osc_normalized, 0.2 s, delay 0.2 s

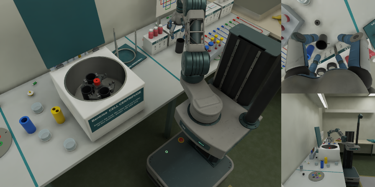R -290 -528 174, 1 0 -100, 14 -99 0, 84, tips 0 -52 157, 52 0 157, 0 51 157, -52 0 157. Base. Camera 669 295 1053, -39 -50 -77, -78 63 -1

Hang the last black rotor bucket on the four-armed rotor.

[-0.046, -0.007, -0.130, 0.000, 0.000, 0.000, -0.05, 0.000, 0.000, 0.000, 0.000, 0.000, 0.000, 0.000, 0.000, 0.000, 0.000, 0.000, 0.000, 0.000, 0.000, 0.000]
